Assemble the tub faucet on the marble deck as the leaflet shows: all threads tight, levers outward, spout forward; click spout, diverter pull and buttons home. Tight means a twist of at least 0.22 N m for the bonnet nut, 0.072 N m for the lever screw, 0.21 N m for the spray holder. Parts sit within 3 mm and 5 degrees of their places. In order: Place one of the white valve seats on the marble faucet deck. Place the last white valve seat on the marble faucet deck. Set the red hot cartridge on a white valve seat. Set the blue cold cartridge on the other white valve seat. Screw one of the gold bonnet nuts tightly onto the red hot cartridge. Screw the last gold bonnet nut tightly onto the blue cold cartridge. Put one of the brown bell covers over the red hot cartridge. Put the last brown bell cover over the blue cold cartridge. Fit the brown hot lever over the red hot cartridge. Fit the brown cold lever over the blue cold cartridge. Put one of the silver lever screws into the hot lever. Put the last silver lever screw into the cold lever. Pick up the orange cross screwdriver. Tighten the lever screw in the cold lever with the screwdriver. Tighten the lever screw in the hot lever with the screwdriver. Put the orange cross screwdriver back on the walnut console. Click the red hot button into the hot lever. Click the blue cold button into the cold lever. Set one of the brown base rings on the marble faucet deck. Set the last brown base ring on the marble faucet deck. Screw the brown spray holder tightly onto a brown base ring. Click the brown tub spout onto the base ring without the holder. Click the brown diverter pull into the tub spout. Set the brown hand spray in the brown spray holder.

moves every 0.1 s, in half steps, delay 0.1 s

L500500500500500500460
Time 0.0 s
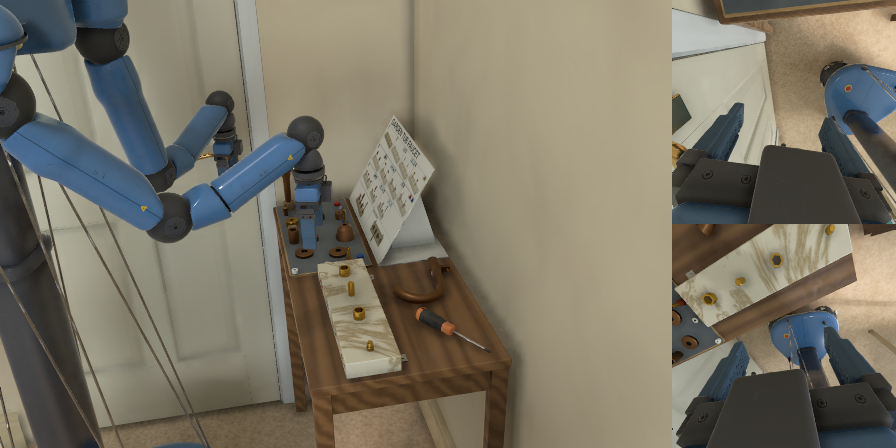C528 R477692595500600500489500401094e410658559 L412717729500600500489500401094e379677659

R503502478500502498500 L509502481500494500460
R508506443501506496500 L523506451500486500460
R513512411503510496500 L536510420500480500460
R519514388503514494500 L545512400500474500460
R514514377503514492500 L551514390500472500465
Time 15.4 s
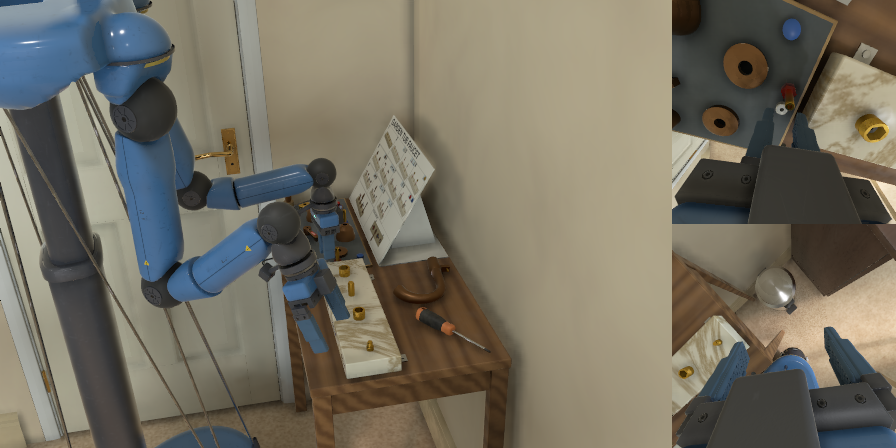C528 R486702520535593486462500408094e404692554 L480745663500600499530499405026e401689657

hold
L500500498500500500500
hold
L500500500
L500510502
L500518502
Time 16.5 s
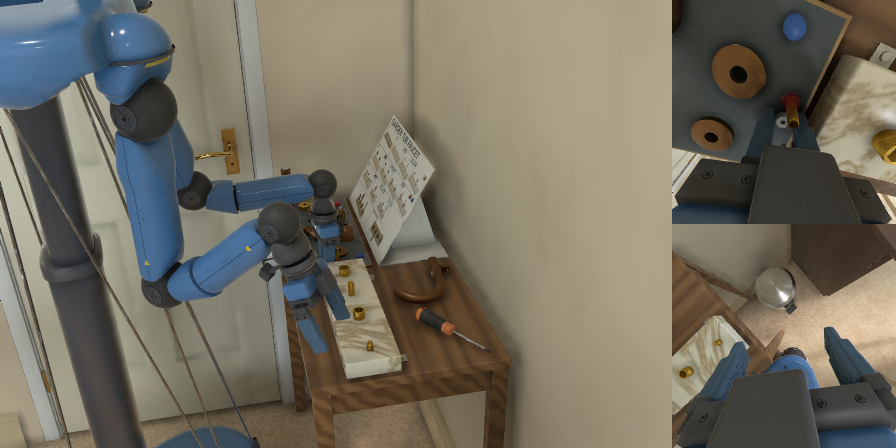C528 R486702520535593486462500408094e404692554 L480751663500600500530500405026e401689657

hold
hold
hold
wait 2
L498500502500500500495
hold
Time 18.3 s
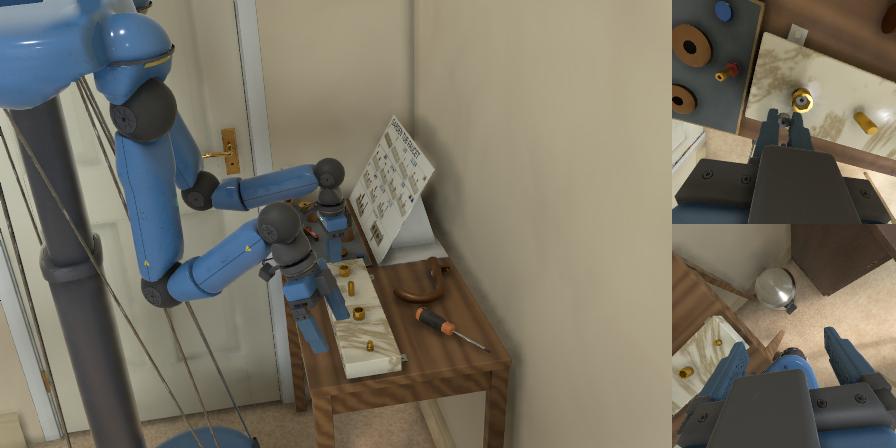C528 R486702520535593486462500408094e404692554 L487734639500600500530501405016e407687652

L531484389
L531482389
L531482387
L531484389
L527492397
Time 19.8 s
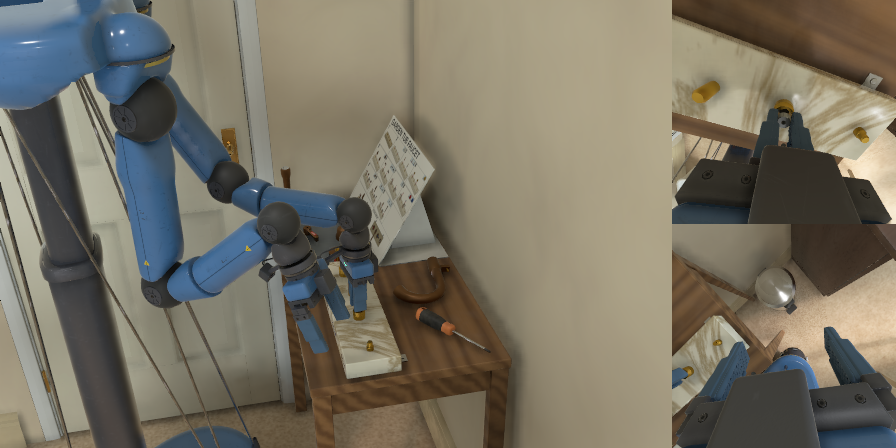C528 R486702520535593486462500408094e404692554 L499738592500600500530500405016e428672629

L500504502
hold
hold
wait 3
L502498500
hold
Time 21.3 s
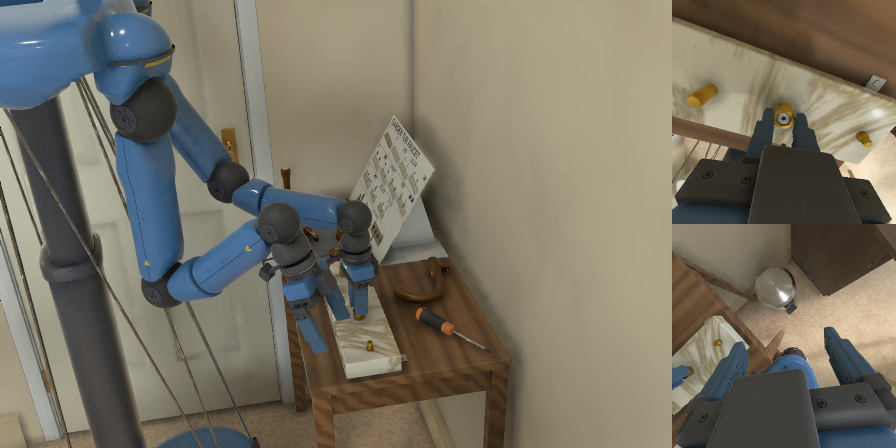C528 R486702520535593486462500408094e404692554 L499739592500600500530500405026e428672629

hold
hold
hold
L498476512500500500493
L495456532
L490470569
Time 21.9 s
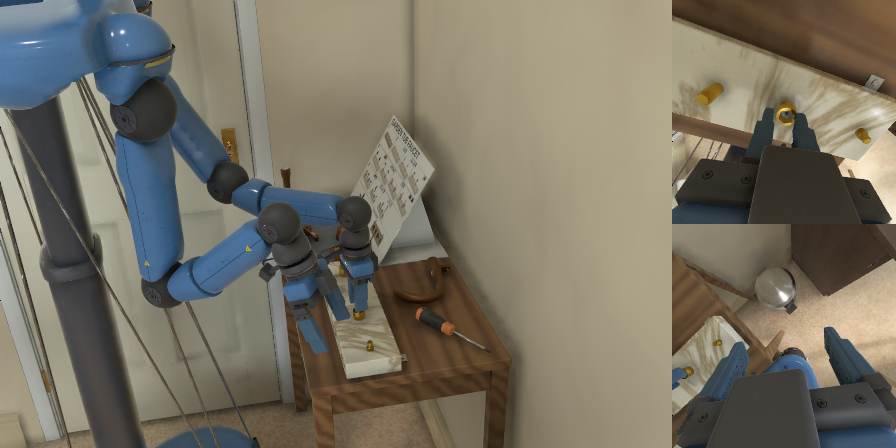C528 R486702520535593486462500408094e404692554 L499736594500600500530500405026e428673629

L485492603
L483500617
L482502619
L480502618
L481502616
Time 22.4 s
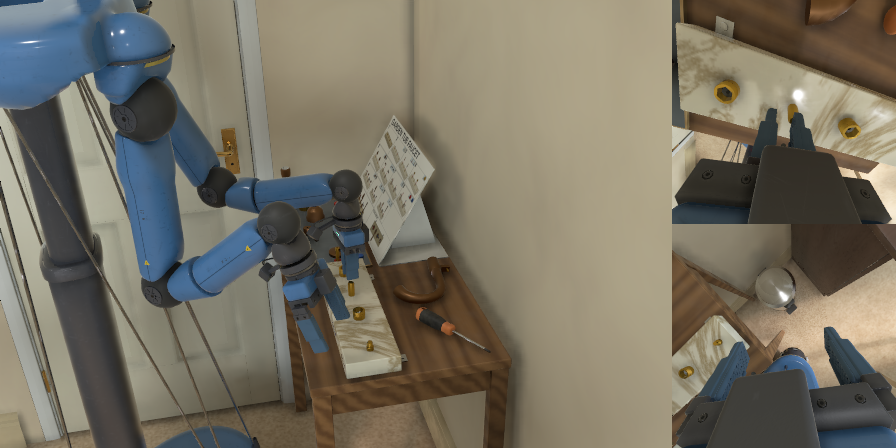C528 R486702520535593486462500408094e404692554 L495733623500600499530499405019e419681643

L483502617
L482502619
L483500617
L484502609
L488512583
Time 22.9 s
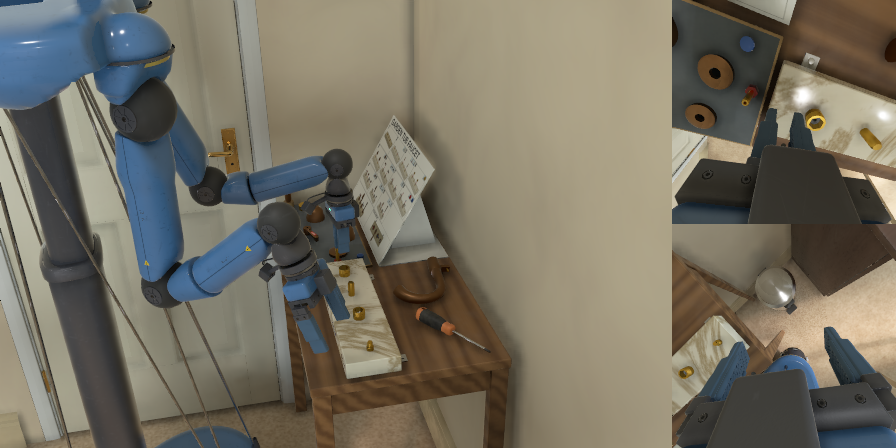C528 R486702520535593486462500408094e404692554 L490734655500600499530499405019e411686654

L492520551
L496516524
hold
hold
hold
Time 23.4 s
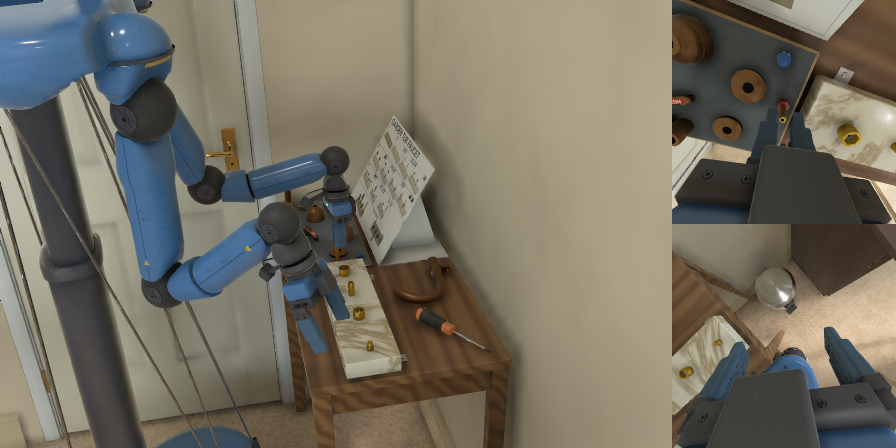C528 R486702520535593486462500408094e404692554 L489737665500600500530500405019e410686658

L498522500
L498546500
L498552500
L500546500
L500530500
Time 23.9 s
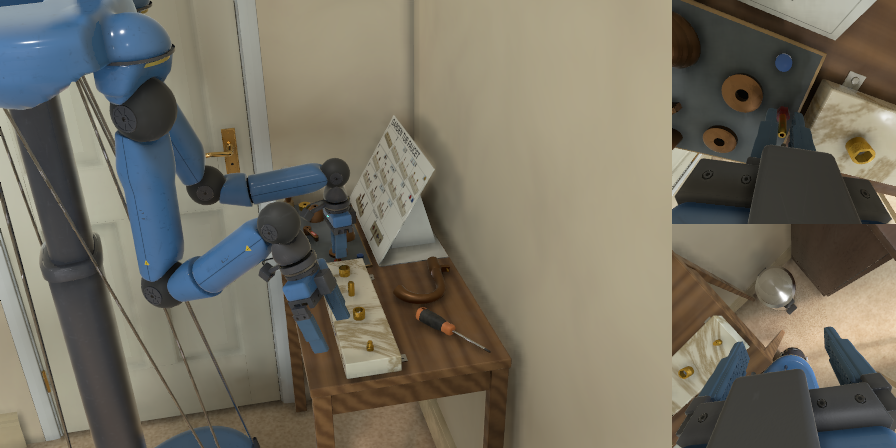C528 R486702520535593486462500408094e404692554 L489746665500600500530500405019e409686658

L500512500
hold
hold
L500500500500500498481
hold
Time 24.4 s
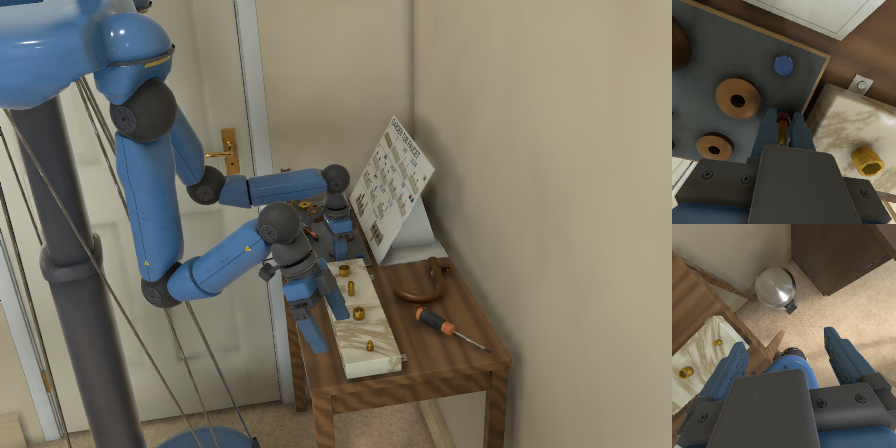C528 R486702520535593486462500408094e404692554 L489749665500600500530500405019e409686658

L500500500500500500500
hold
hold
hold
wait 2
L500472498
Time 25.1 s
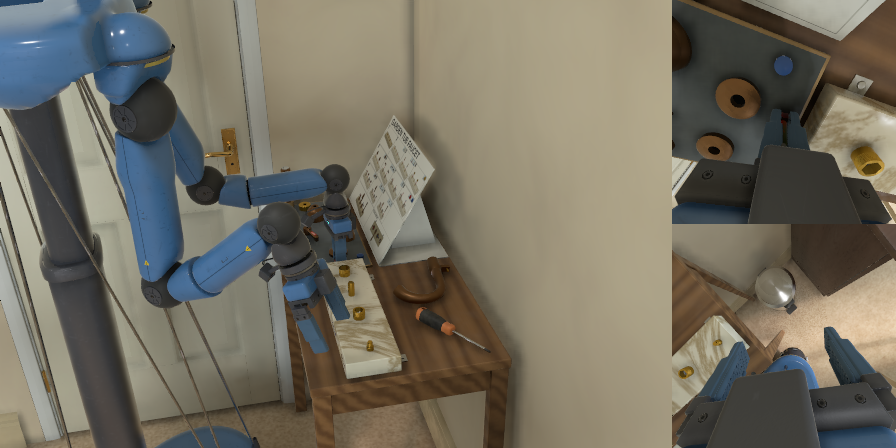C528 R486702520535593486462500408094e404692554 L489749665500600500530500405009e409686658

L501444490500498500500
L506442460500482500500
L512452429500466500500
L515462411500460500500
L515470409500458500500
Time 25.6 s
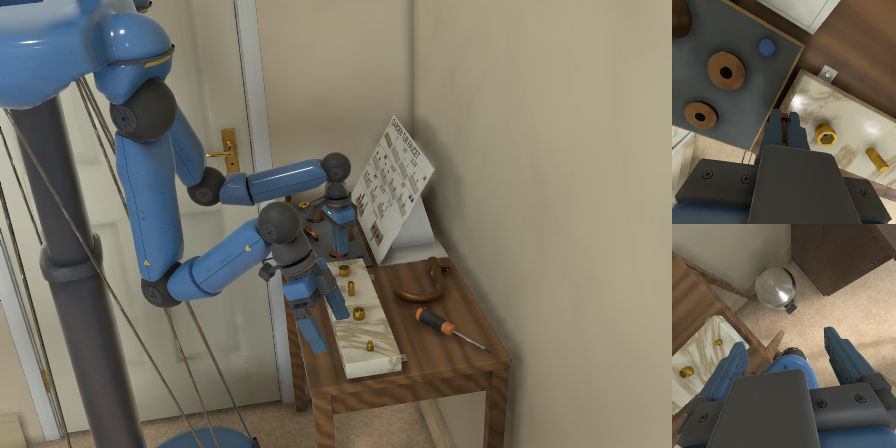C528 R486702520535593486462500408094e404692554 L490736654501600500546500411009e410686655

L512484429498466500500
L507496453498478500500
L503502478498488500500
L501500494
hold
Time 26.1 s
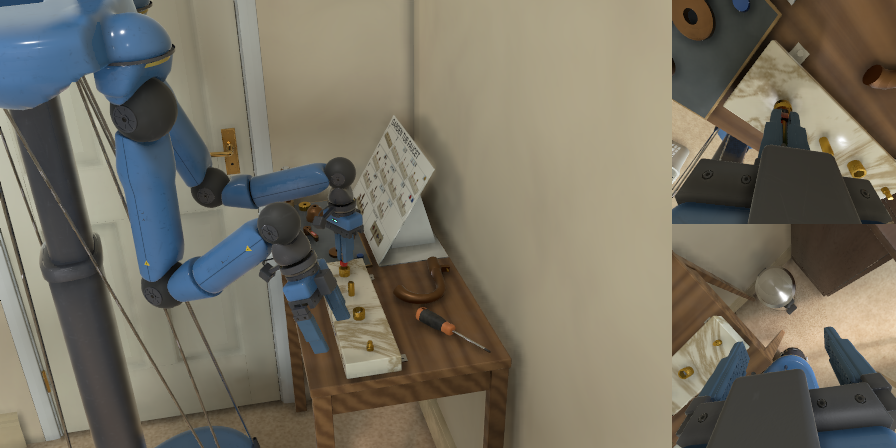C528 R486702520535593486462500408094e404692554 L493734640501600500565499424009e413685650

hold
L500506500500498500500
L500512500500496500500
L500514502500496500500
L500514502
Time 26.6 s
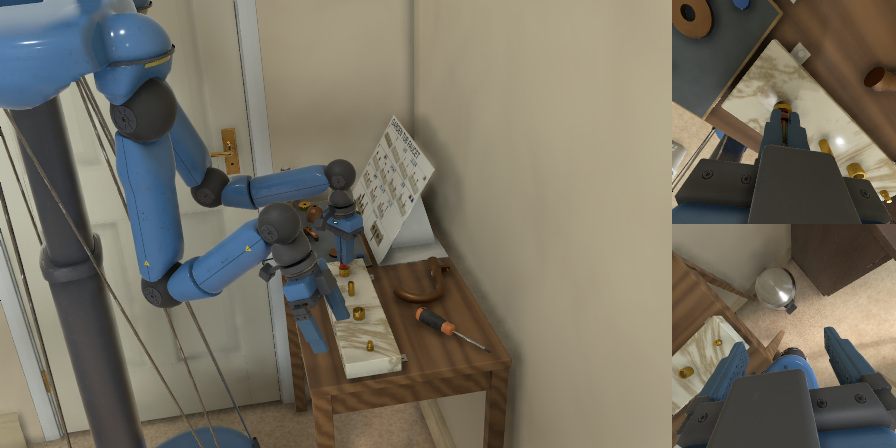C528 R486702520535593486462500408094e404692554 L493736640501600500567499425009e413685650

L500508500
hold
hold
L500508500
L500514500
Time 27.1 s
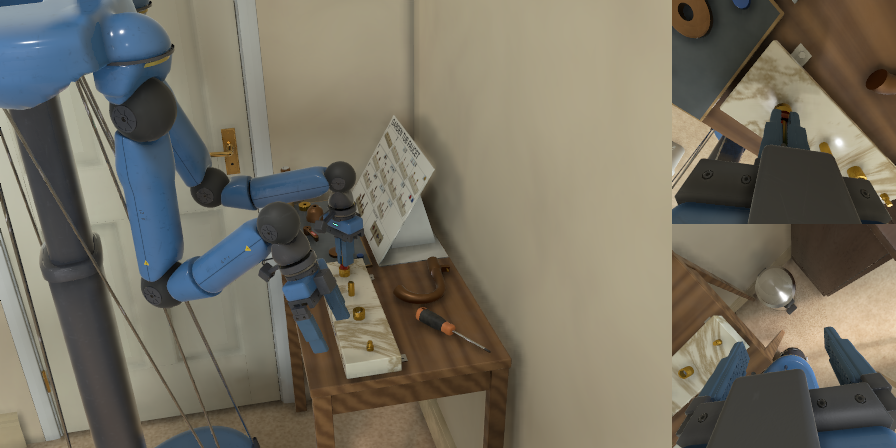C528 R486702520535593486462500408094e404692554 L493737640501600500567499426009e413685650

L500516500
L500516500
L500520500
L500522500
L500520500
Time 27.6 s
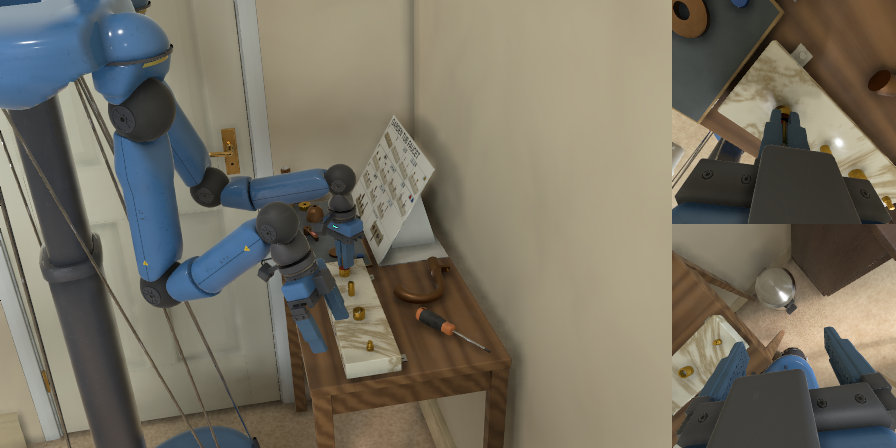C528 R486702520535593486462500408094e404692554 L493738640501600500567499426009e413685650

L500518500
L500510500
L500504500
L500502500
hold
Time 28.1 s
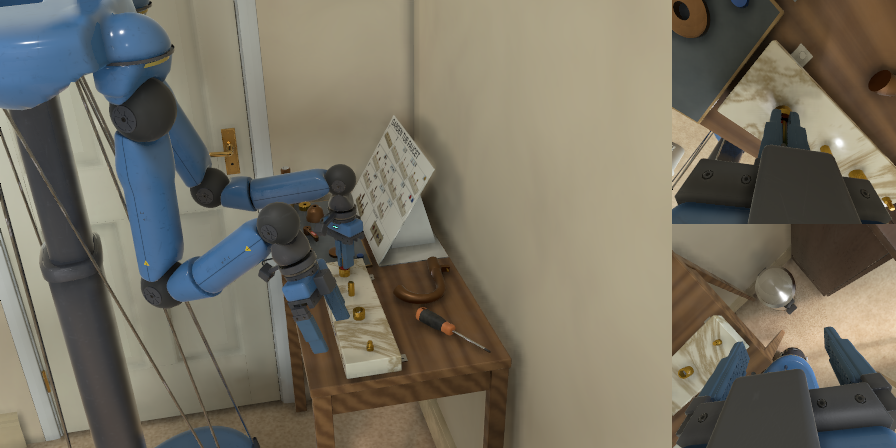C528 R486702520535593486462500408094e404692554 L493738640501600500567499426009e413685650

hold
L500502500500500500510
hold
hold
hold
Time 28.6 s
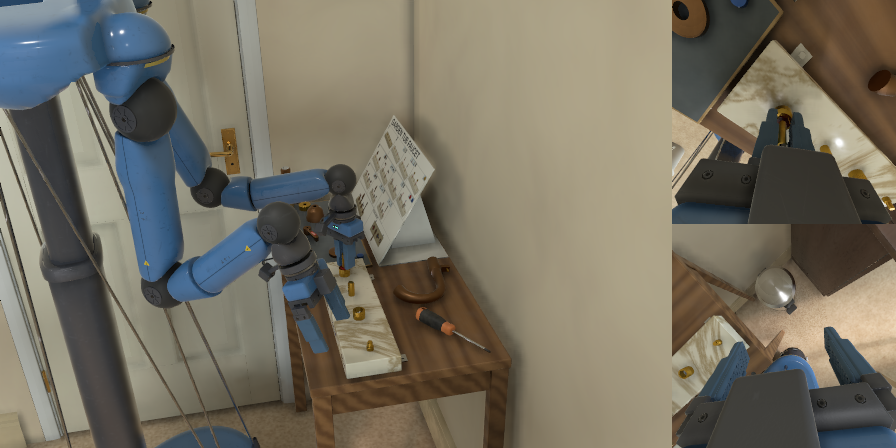C528 R486702520535593486462500408094e404692554 L493738640501600500567499426019e413685650

hold
hold
L498488500
L498472500
L500458500
L499450504
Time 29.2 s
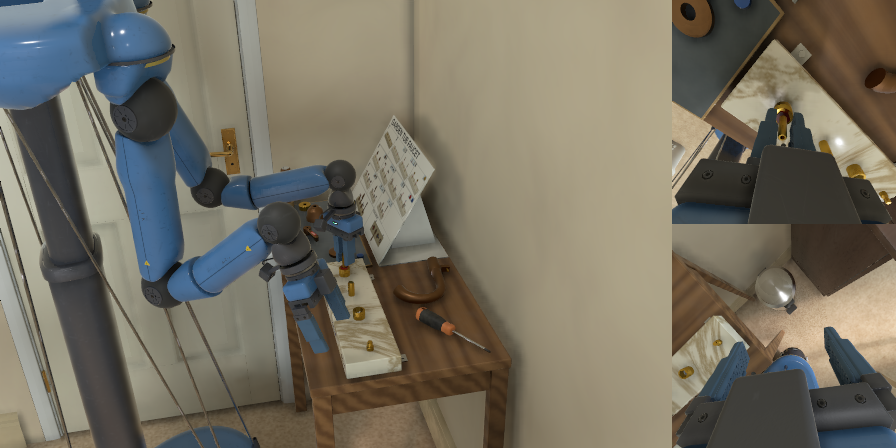C528 R486702520535593486462500408094e404692554 L492734640501600500567499426019e413685650

L499450518
L500460540
L501484577
L500510609
L500522623
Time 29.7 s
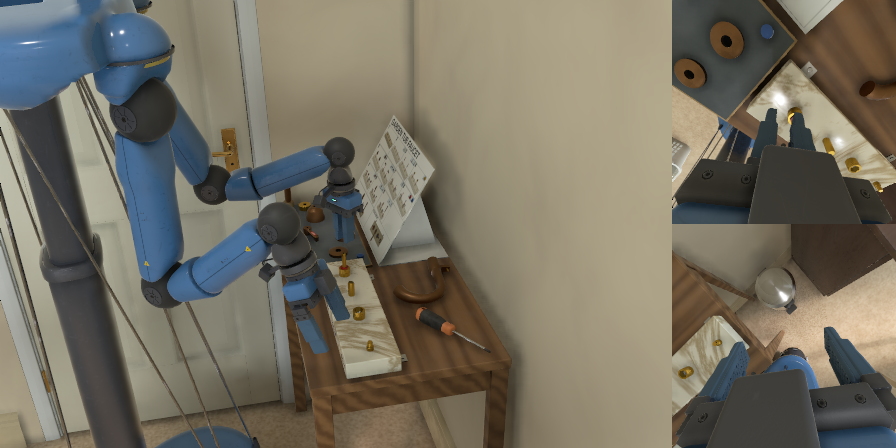C528 R486702520535593486462500408094e404692554 L493725653501600500567499426019e414684653

L500522625
L502520624502500500500
L502520622
L502518624
L500520623
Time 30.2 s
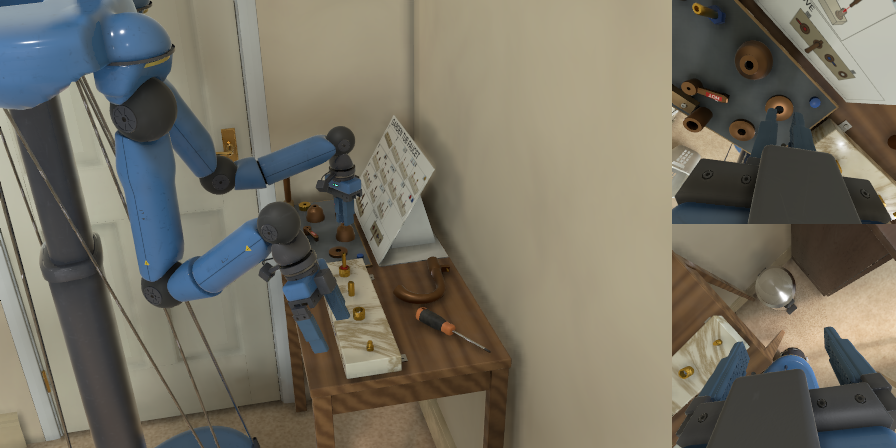C528 R486702520535593486462500408094e404692554 L493731687500600500567500426019e416683665

L500520623
L501518619
L502514597
L502510569
L501506536
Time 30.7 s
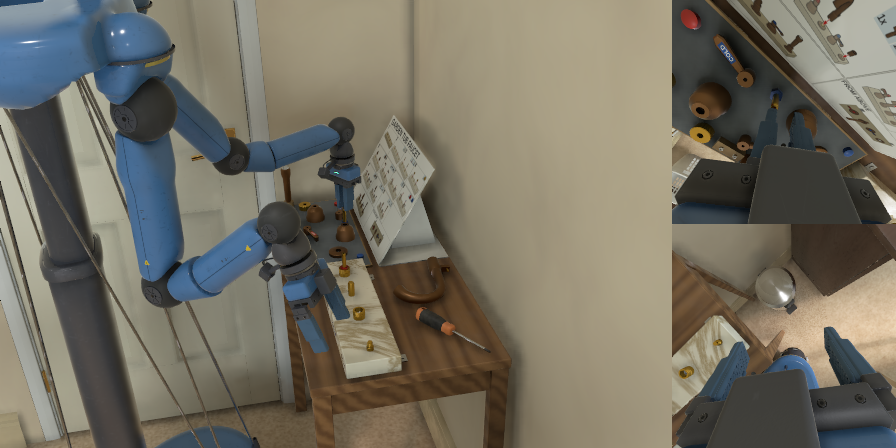C528 R486702520535593486462500408094e404692554 L494737717500600499567500426019e423676679

hold
hold
hold
L500522500
L500546500
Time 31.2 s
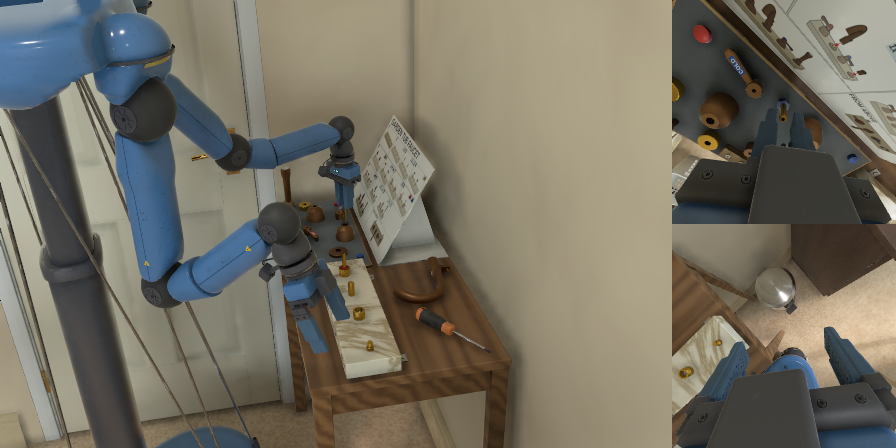C528 R486702520535593486462500408094e404692554 L494737720500600500567500426019e424675681

L500552500
L500544498
L500528498500500500500
L500512500
hold
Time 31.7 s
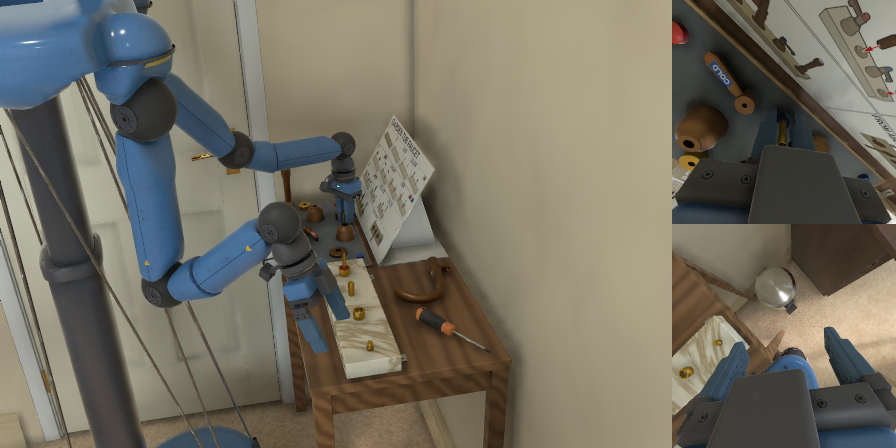C528 R486702520535593486462500408094e404692554 L494749720500600500567500426019e426674682

hold
L500500500500500500481
hold
hold
hold
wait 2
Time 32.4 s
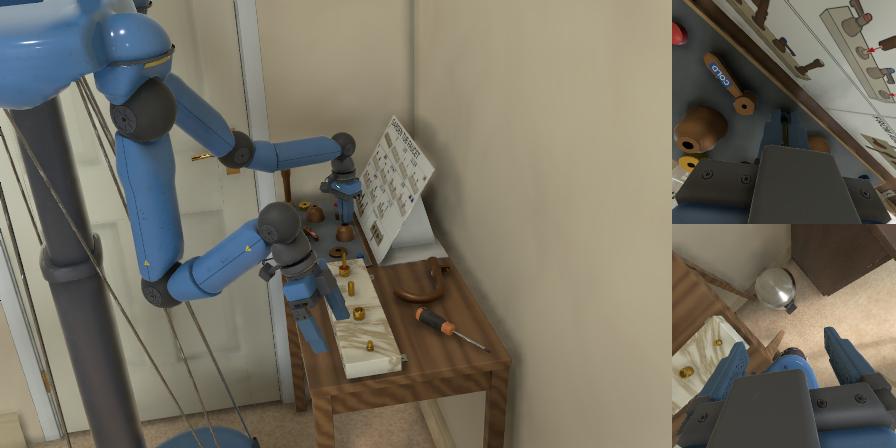C528 R486702520535593486462500408094e404692554 L494749720500600500567500426009e426674682

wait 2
L503466492
L509436481500502500500
L526448445500508500500
L546474406500512500500
L553486389500514500500
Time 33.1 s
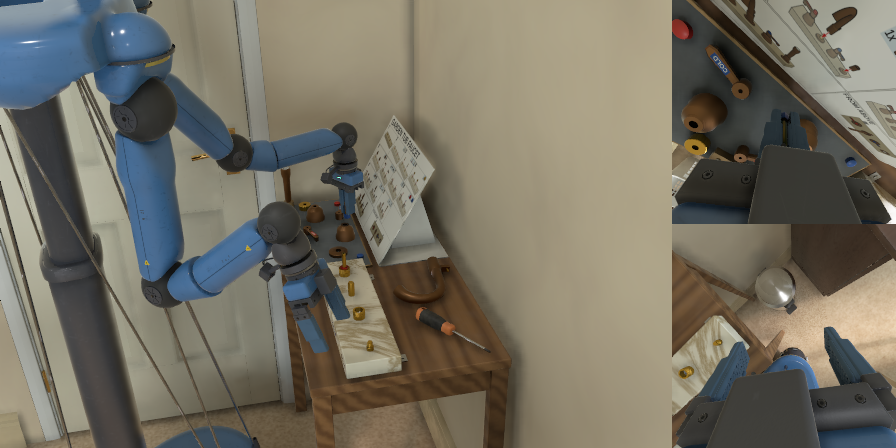C528 R486702520535593486462500408094e404692554 L497740714500600500565500424009e425675679

L549490384500514500500
L542492383500514500500
L536494382498514500500
L528492381498514500500
L522492378498514500500
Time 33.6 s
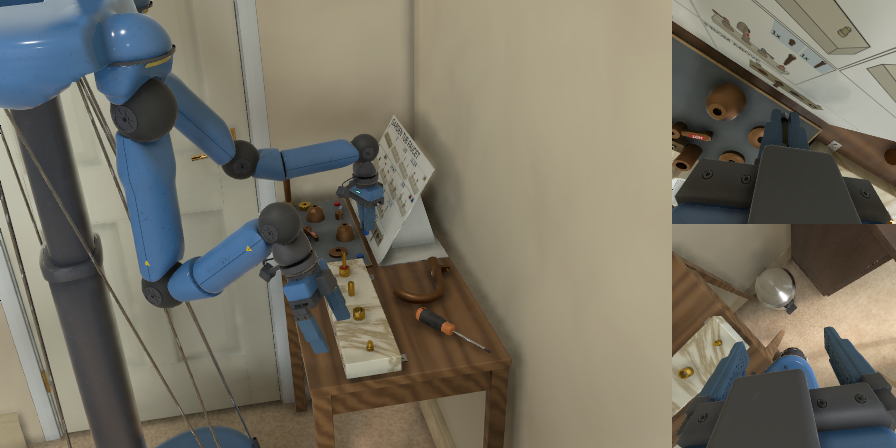C528 R486702520535593486462500408094e404692554 L509737682500600500554500416009e431674666

L516494375500514500500
L510494376500512500500
L504492375498512500500
L498492376498514500500
L490492377500514500500
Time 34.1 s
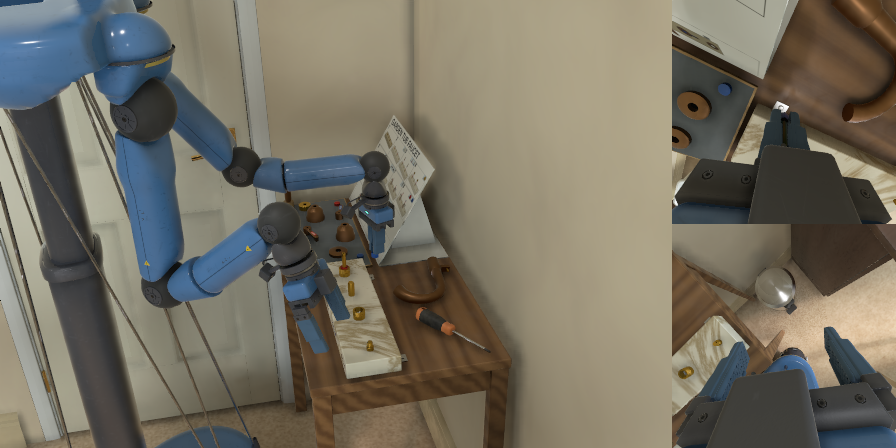C528 R486702520535593486462500408094e404692554 L513735648500600500543500410009e433673652

L484492376500514500500
L478492377498514500500
L471492379498514500500
L467492382500514500500
L464494388500512500500
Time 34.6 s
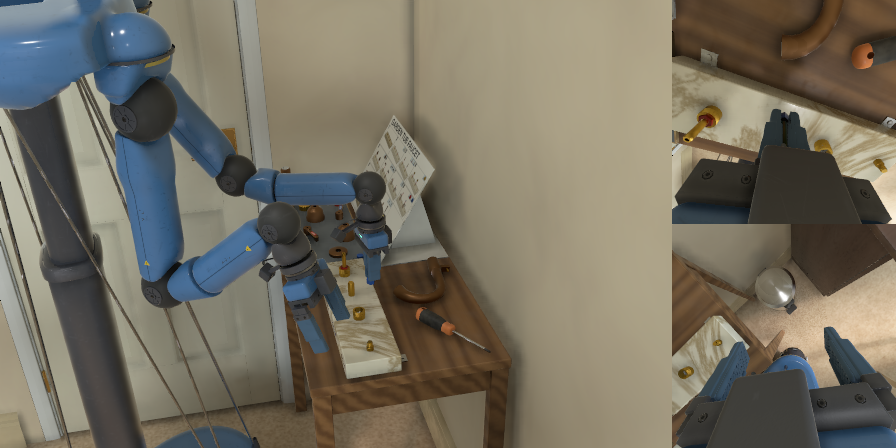C528 R486702520535593486462500408094e404692554 L507734613500600500530500405009e431673638

L469502410498510502500
L477506438498508502500
L488504470
hold
hold
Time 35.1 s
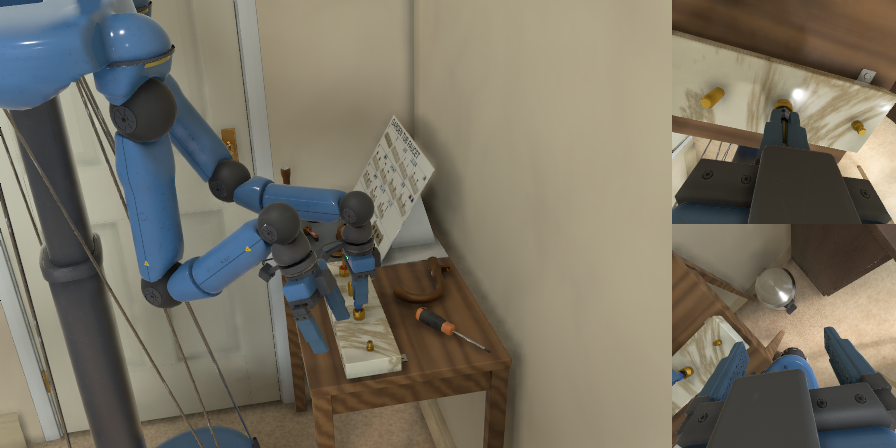C528 R486702520535593486462500408094e404692554 L500734592500600500522500403009e429671629

hold
L500506500
L500512500500498500500
L500514500
L500512500
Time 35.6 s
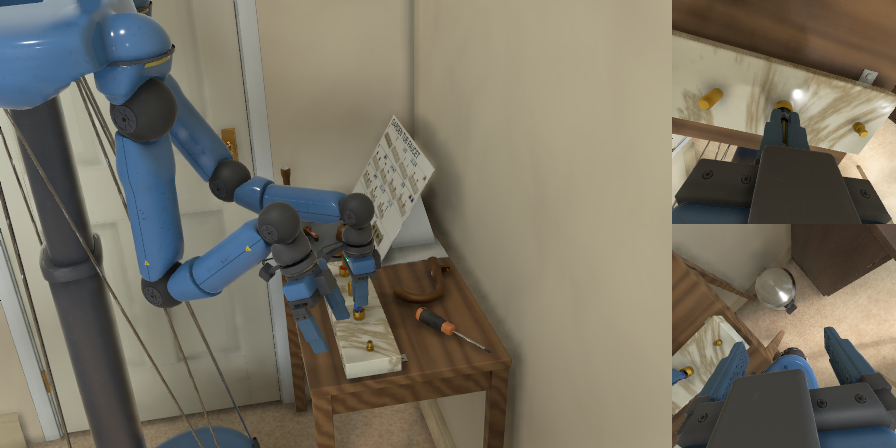C528 R486702520535593486462500408094e404692554 L500735592500600500523500403009e429671629

L500508502
hold
hold
hold
L500510500
L500514500
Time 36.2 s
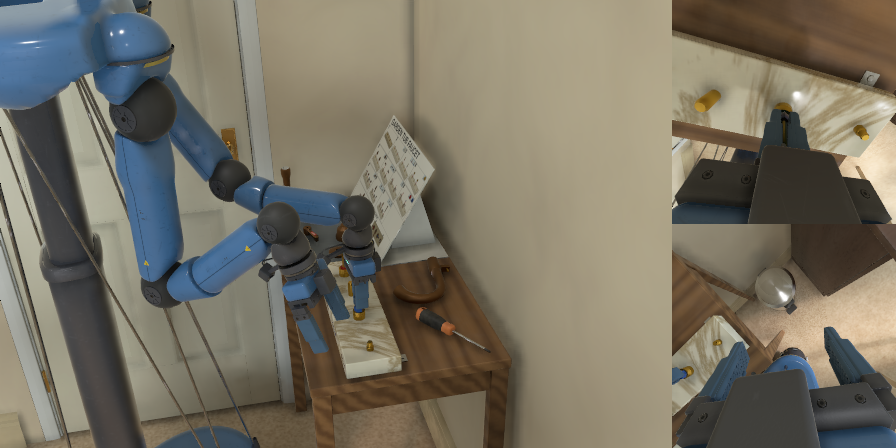C528 R486702520535593486462500408094e404692554 L500737592500600500523500403009e430671629

L500518502
L500520502
L498522502
L498526502
hold
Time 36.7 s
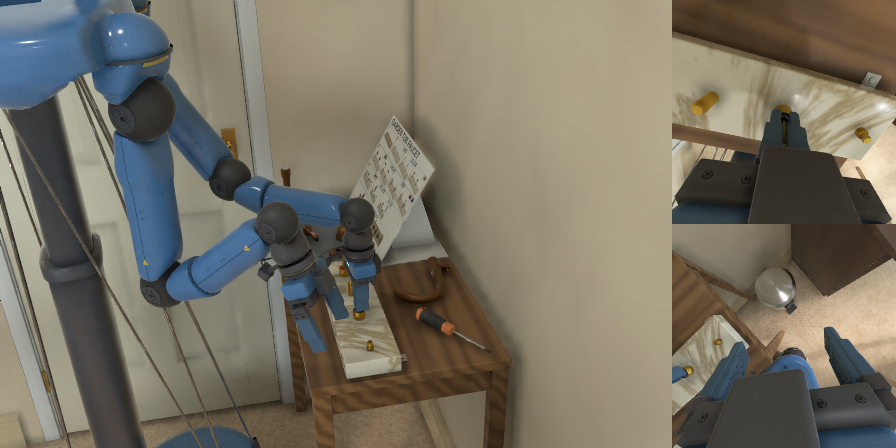C528 R486702520535593486462500408094e404692554 L500738592500600500523500403009e430671628

hold
L498510502
L498502502
L498500502
hold
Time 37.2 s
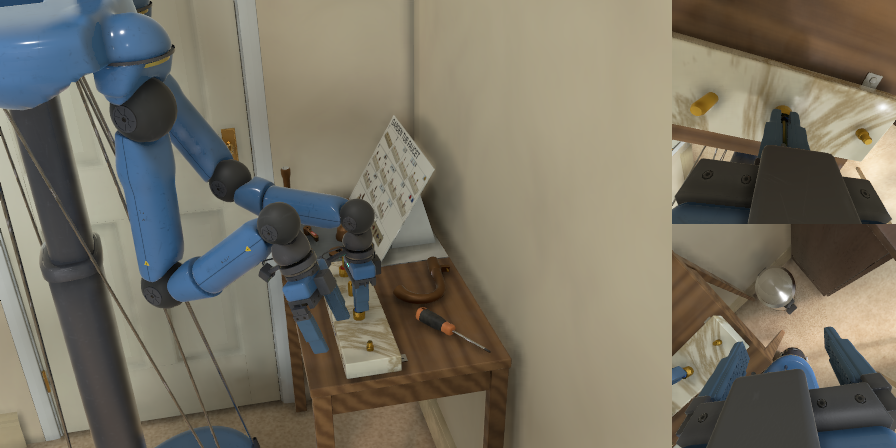C528 R486703520535593486462500408094e404692554 L500738592500600500523500403009e430671629

hold
L498500500500500500510
hold
hold
hold
hold
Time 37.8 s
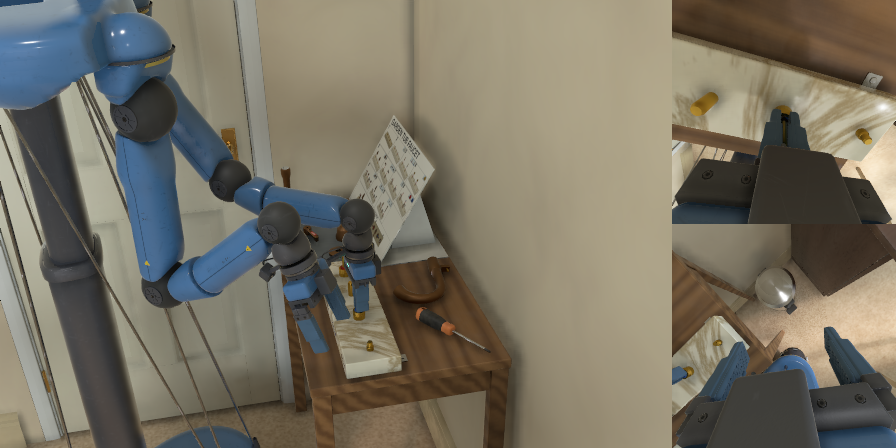C528 R486702520535593486462500408094e404692554 L500738592500600500523500403009e430671629

L500500502
hold
hold
L500486500
L500470500
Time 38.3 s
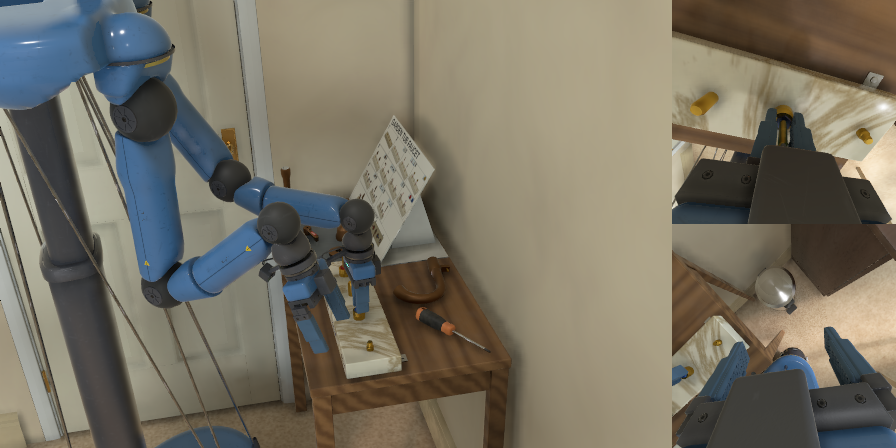C528 R486702520535593486462500408094e404692554 L500738592500600500523500403019e429671629

L500458500
L500450502500500500523
L497440508
L495438523
L487464561
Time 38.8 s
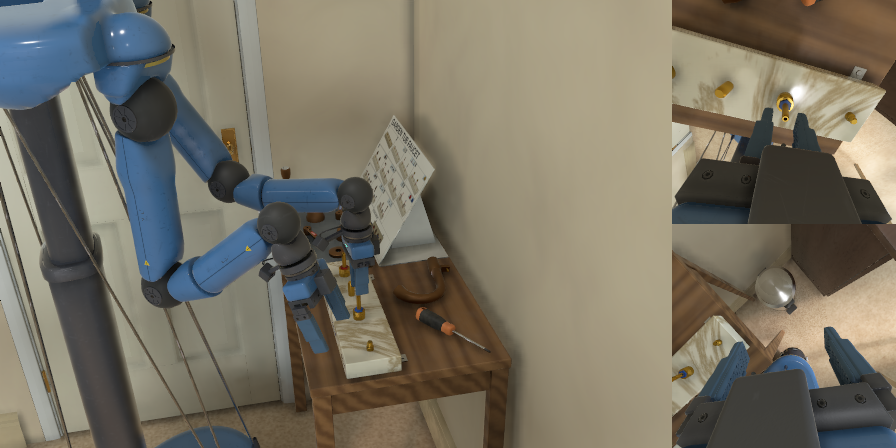C528 R486702520535593486462500408094e404692554 L500724594500600499523499403035e429672629

L477494600
L471510617
L470514619
L472516619502500500500
L473516617
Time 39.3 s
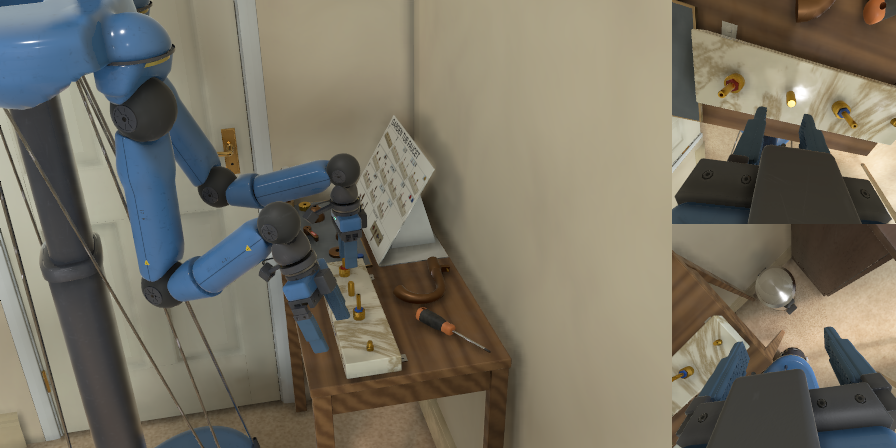C528 R486702520535593486462500408094e404692554 L494724622500600499523499403042e420681642

L473514615
L473514615
L473514617
L473514617
L473514617
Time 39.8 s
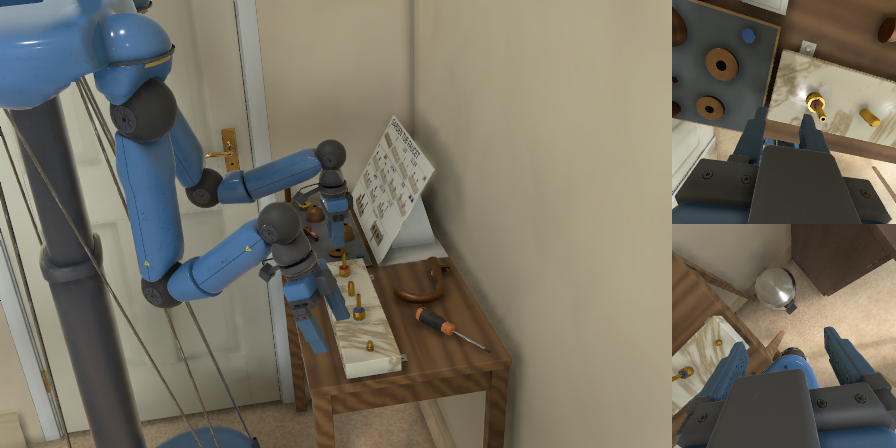C528 R486702520535593486462500408094e404692554 L486727654500600500523499403042e409686654

L473514617
L473514615
L475514616
L475514618
L475512618
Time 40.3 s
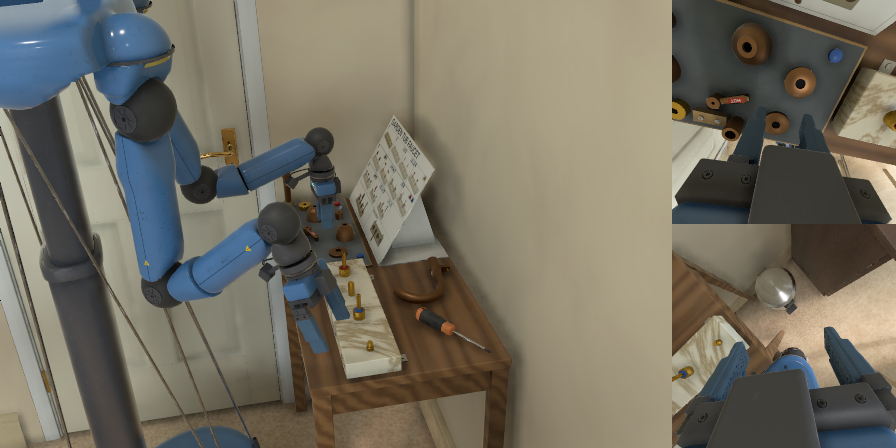C528 R486702520535593486462500408094e404692554 L479731687500600499523499403042e404688662

L473512617
L472514619
L475514618
L475512618
L475512618
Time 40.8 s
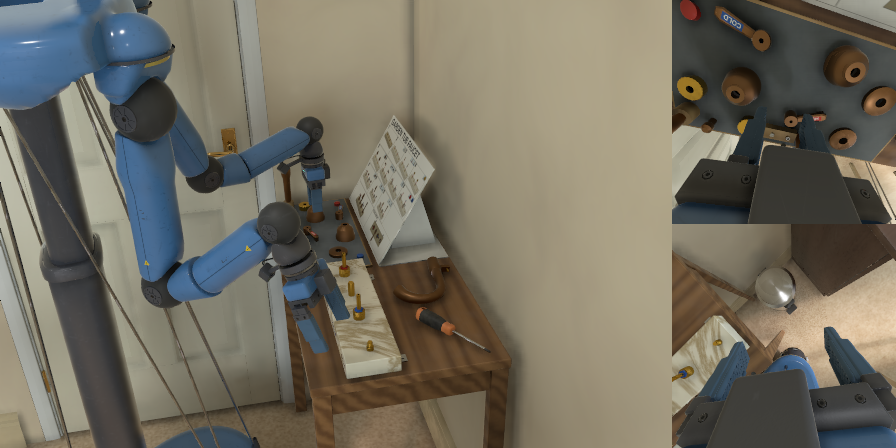C528 R486702520535593486462500408094e404692554 L472735719500600499523499403042e406686673

L475514616
L475516612
L477520602
L486534567
L496544530
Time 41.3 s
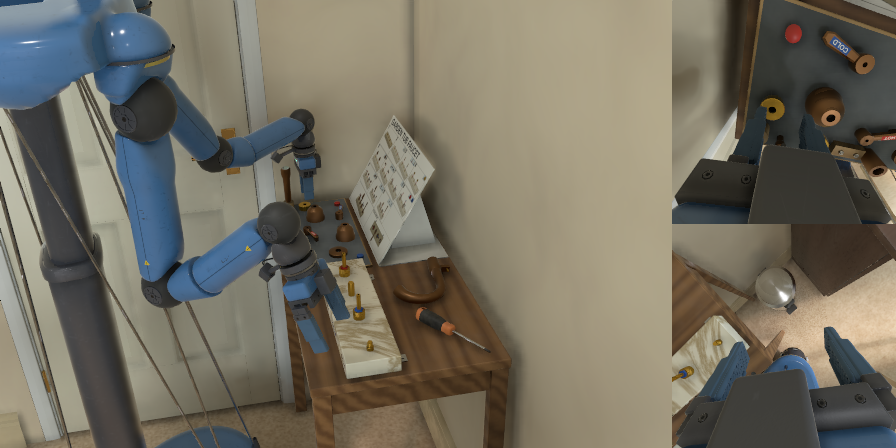C528 R486702520535593486462500408094e404692554 L465741749500600499523499403042e411679689

L499530508
hold
hold
hold
L502520500
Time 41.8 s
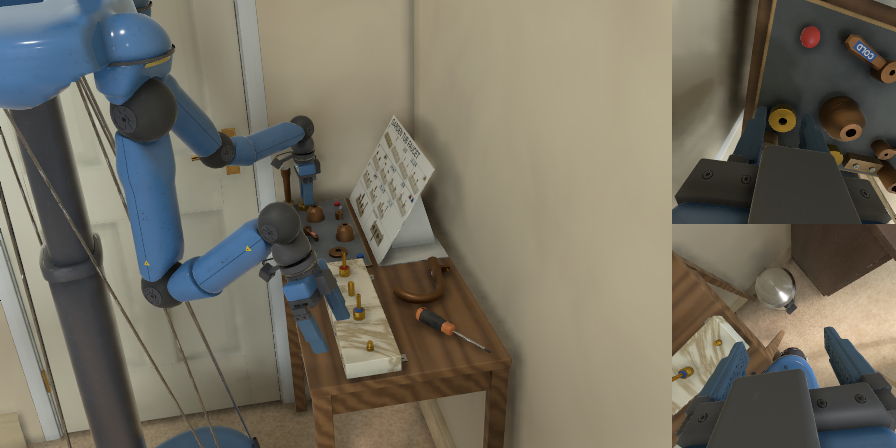C528 R486702520535593486462500408094e404692554 L465746751500600500523500403042e411677692

L502540500
L502530500
L502512500
hold
hold
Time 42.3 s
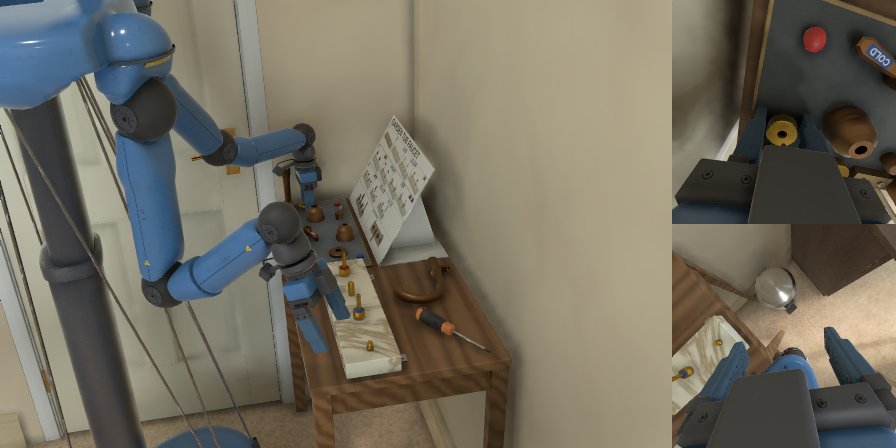C528 R486702520535593486462500408094e404692554 L465752751500600500523500403042e413676693

L498498500500500500487
L498500500
hold
hold
hold
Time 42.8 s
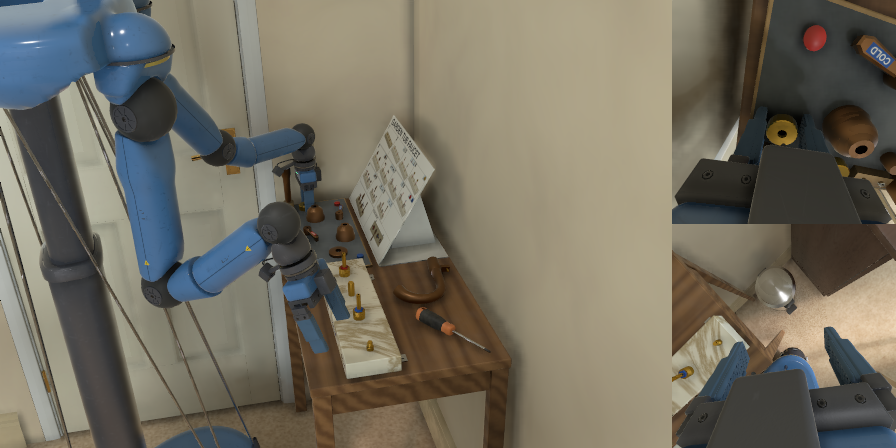C528 R486702520535593486462500408094e404692554 L465752751500600500523500403036e413676693

hold
hold
L500498500500500500492
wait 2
L500466498
L501432490500496500500
L509430455498472498500
L514446417498444498500
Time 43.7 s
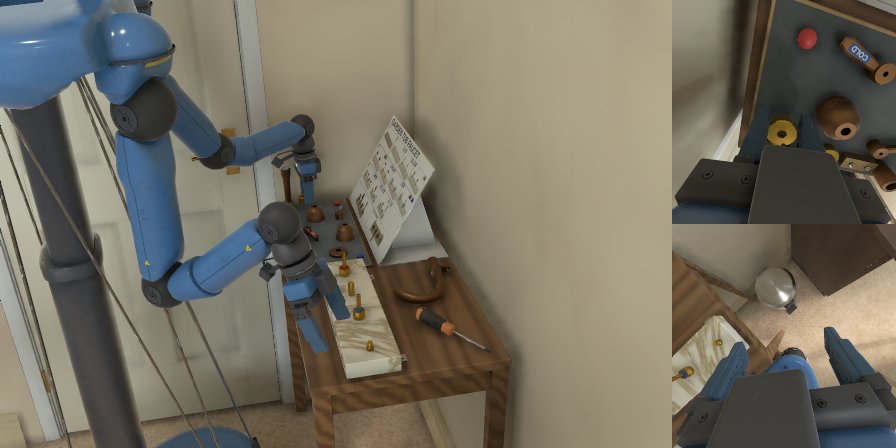C528 R486702520535593486462500408094e404692554 L466743749501600500527500404036e411677691

L517464395498430498500
L521478384496424497500
L522486380494420497500
L522488380492420497500
L522488380492420497500
